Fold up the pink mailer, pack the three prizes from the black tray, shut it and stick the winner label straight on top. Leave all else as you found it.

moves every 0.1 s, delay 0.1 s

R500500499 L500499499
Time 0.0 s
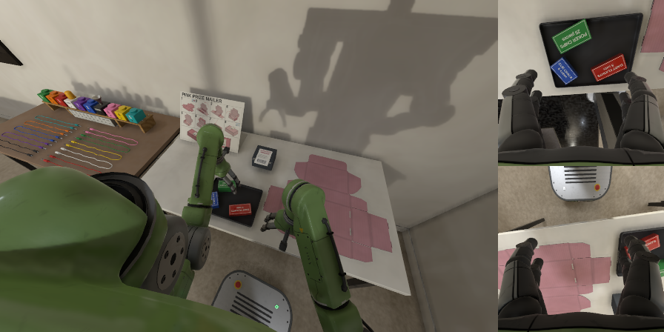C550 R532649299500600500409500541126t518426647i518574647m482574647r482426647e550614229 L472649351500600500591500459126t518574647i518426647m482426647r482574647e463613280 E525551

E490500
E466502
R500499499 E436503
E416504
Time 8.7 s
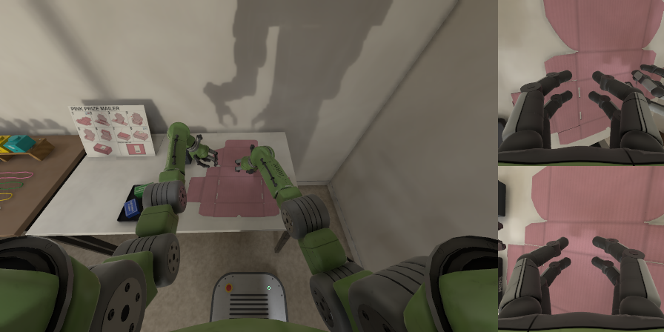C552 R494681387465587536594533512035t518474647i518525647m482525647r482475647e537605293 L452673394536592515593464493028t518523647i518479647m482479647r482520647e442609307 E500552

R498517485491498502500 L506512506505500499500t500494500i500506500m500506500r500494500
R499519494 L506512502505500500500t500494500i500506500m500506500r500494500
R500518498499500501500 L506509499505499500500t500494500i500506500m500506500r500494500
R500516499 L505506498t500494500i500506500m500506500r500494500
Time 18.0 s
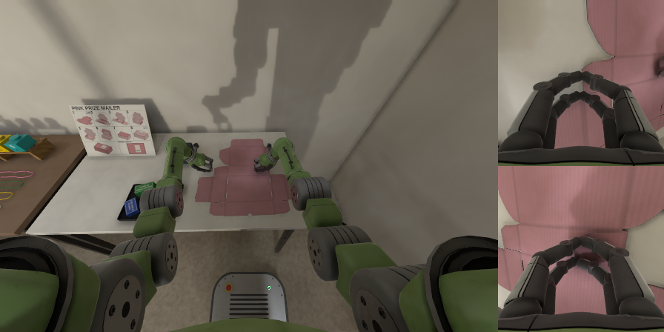C551 R516691400460589523592538512000t518494646i518507646m482500642r482487647e546610314 L445686397537589525593463493000t518507645i518496645m482494645r482504646e439614308 E500552

L502502504t500489495i500516491m500517491r500482490
Lt500497498i500506497m500507497r500492496
Lt500501500i500499500m500500499r500499499
Lt500501500
L501504502m500501499
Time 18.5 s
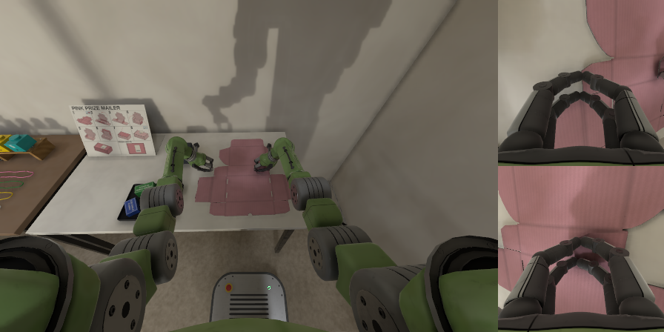C551 R516691400460589523592538512000t518494646i518507646m482500642r482487647e546610314 L445686397537589525593463493000t518508645i518495645m482492645r482505646e439613309 E500552

L504512502
L508519503t500492496i500513494m500513494r500487493
L509517504500499501500t500483491i500524486m500524486r500476485
L510512503t500483490i500524484m500525484r500475483
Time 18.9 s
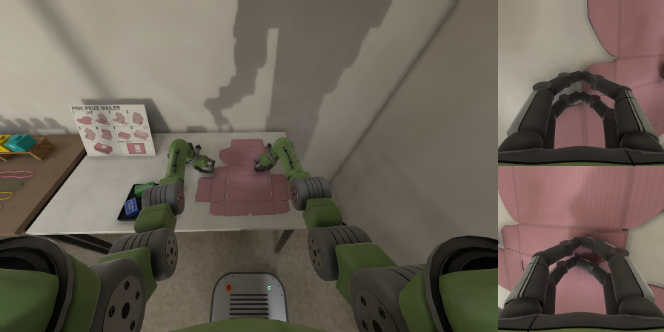C551 R516691400460589523592538512000t518494646i518507646m482500642r482487647e546610314 L447691397537589525593463493000t518507645i518496645m482493645r482504645e439614310 E500552

L516507502t500490495i500514492m500515492r500484491
Rt500503499 L520504502t500498498i500504498m500505498r500495498
Ri500496498 L516504501t500503501i500498501m500499501r500503502
L511503501t500502500m500502500
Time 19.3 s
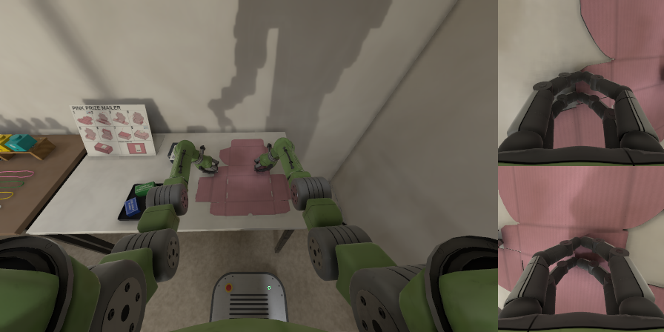C551 R517691400460589523592538512000t518494646i518507646m482501642r482489647e547610314 L452692398536590526593465493000t518508645i518496644m482489645r482502643e442614310 E500552

L508500501t500501500
L507495501t500496498i500504498m500511497r500495498
L507490501t500487494i500517490m500526489r500482490
L508485502t500481490i500526483m500538480r500474483e502501496
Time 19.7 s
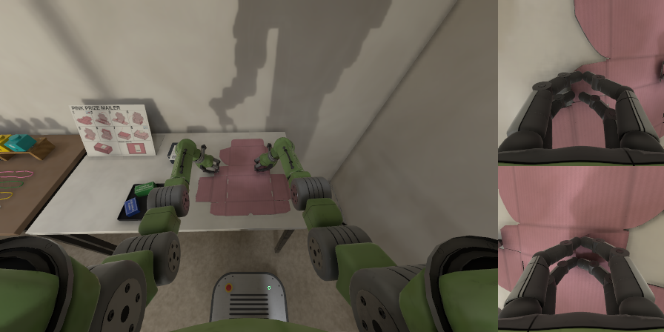C551 R516691400460589523592538512000t518494646i518507646m482501642r482488647e547610314 L454690398536590525593465493000t518508644i518495645m482483647r482502643e443615309 E500552

L513482502t500488494i500518490m500531486r500486492e504501496
L519480502t500496497i500508496m500521492r500500501e507500496
L526480502t500503501i500497502m500511498r500510506e509500497
L532484502i500497501m500511497r500509505
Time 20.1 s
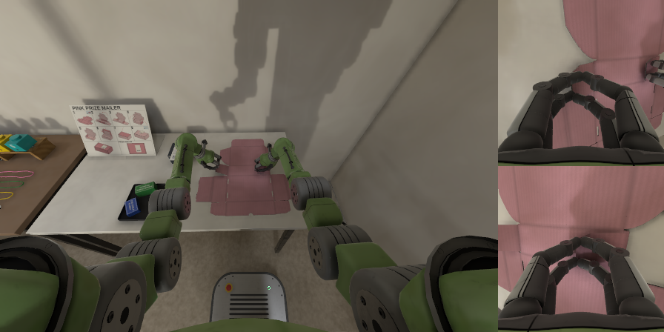C551 R517691400461589523592538512000t518494646i518507646m482501642r482489647e547610314 L457680398535590526594466493000t518508644i518496644m482483647r482494640e445615307 E500552

L537491502
L540500502t500496499i500505498m500514496r500497499
L538509501t500495498i500507497m500509498r500492496
L534514501t500494498i500508497m500506499r500488495
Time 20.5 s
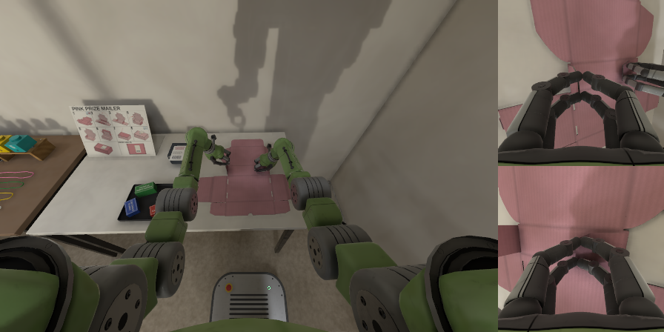C551 R516691400460589523592538512000t518494646i518507646m482500642r482488647e546610314 L471674399536590526593465493000t518508645i518495644m482496642r482507646e450614307 E500552

L529519501499500499500t500497499i500504499m500501501r500491496
L525520502t500501501i500499501m500498502r500496498
Ri500497498 L519523501t500501500m500498501
L514524502m500498501
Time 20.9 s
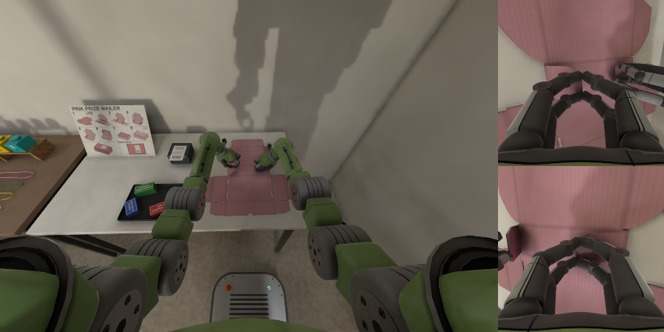C551 R516691400460589523592538512000t518494646i518507646m482500642r482488647e546610314 L483681399537590525593464493000t518509645i518495645m482495644r482508647e455614308 E500552

L508523502t500497498i500504498m500503498r500492496
R501517495i500497499 L503516501t500495498i500506497m500505497r500491495
R501500491 L499496495t500495498i500507497m500506497r500489495
R501479485t500502499 L496475487t500498500i500503499m500502500r500492497
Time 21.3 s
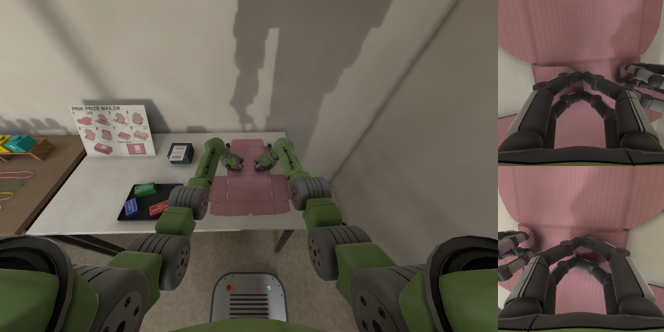C552 R516691399460589523592538512000t518494646i518507646m482501643r482488648e546610313 L486689398537590525593464493000t518508644i518495645m482495643r482508646e457615308 E500552

R502460477499499498500i500496499m500502501 L488465472497500500500t500500501i500500501m500499501r500495498
R502451468497499499500 L481465456494500500500i500500501
R501472454492499500500t500501499r500507497e502503473 L474479448490500500500i500501500e494501484
R501495445487499500500 L470496446487501499500t500491496i500513493m500512494r500485493
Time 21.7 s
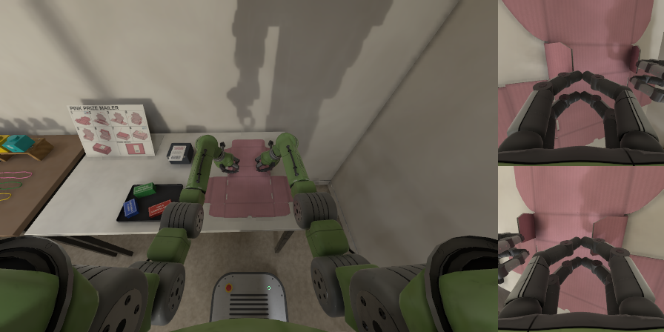C552 R517676387462590519592537511000t518494646i518507646m482507646r482495647e546611299 L480676383537591520593463496000t518509646i518494646m482492645r482506646e454618295 E500552

R502509442484500499500 L467506448486501499500t500489494i500516491m500515492r500483491
R502512443483500499500 L466510450486500500500t500492496i500511494m500512495r500487494
R502511442483500500500m500497499 L464512451486500500500t500501500i500500499m500501500r500498499
R502512441484499500500 L463515452486500499500i500499500m500500501r500499499
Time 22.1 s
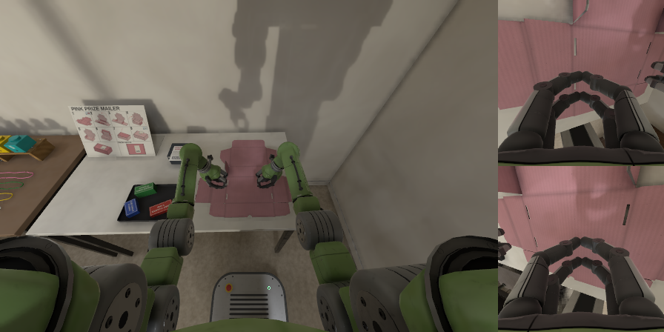C552 R517681362463593498593537502000t518493646i518506646m482507646r482495647e547614287 L466679361537593502593463503000t518507645i518496645m482493644r482504645e449620284 E500552

R502520446485499500500r500506497 L464516455488501500500t500501500r500499499e490506487
R502528456487500500500 L467516460489501500500m500501499
R501533474 L473513469491500500500t500492496i500512494m500513493r500487493
R500531491497499500500m500497499 L480510477493500500500t500484491i500523486m500524485r500476485
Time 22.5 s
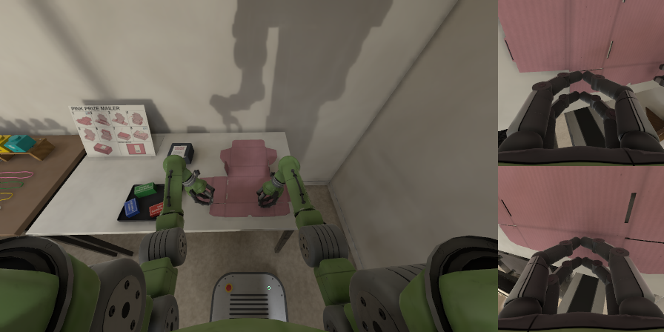C552 R518690342463591481593537495000t518493646i518506646m482507646r482495647e548616279 L451686343539591487592462509000t518509645i518494645m482492645r482505645e445622278 E500552

R501519498t500503499 L489506487t500487493i500519489m500520489r500480488
Rt500505498r500505497 Lt500494497i500508496m500509495r500490495
R500511497t500514494i500491497m500486493r500516491 Lt500502501i500498501m500499501r500501501
Rt500523488i500480488m500474484r500528482 Li500498501m500498500
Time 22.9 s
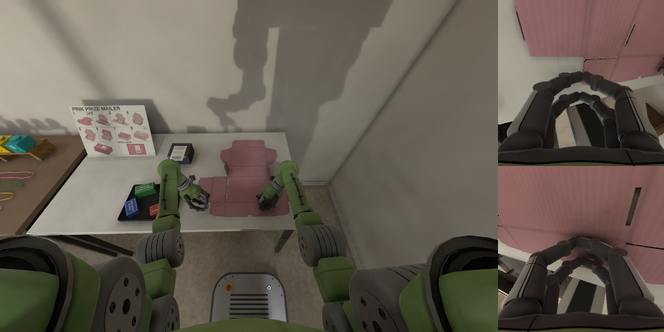C551 R518694342463591481593537496000t518490647i518500643m482508646r482495647e548618280 L447688339539591483592463511000t518507644i518496644m482493644r482504644e444622277 E500552

Rt500527485i500475484m500470480r500532478 L500500501t500502500i500498501m500499500r500501500
Rt501528486m500470481 Lt500497498i500505498m500505497r500495497
Ri500475484 Lt500487493i500517490m500518490r500483489
Lt500480489i500527481m500528482r500473481
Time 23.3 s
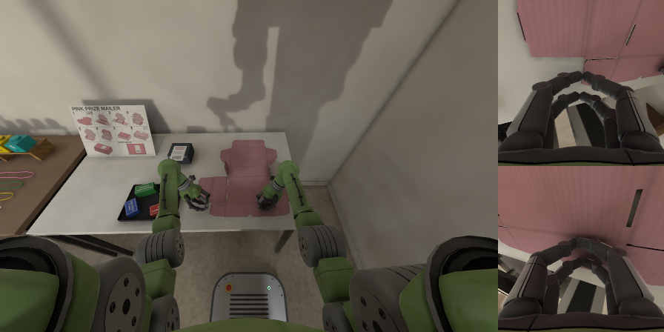C552 R518694342462591481592538496000t517491646i518500642m482506645r482497646e548618280 L447688339538591482592463511000t518509644i518495644m482492644r482504644e444622277 E500552

Lt500487493i500519488m500519489r500481488
Ri500474484 Lt500494498i500509496m500509496r500491496
Rt501527486 Lt500502501i500499501m500499501r500501501
Rt501528486i500473484 L502505501499501500500t500503501i500497502m500497502r500503502
Ri500473483 L505514500500502500500i500497501r500503501
Rt501528485 L507518501500502500500t500498499i500502499m500503499r500498499
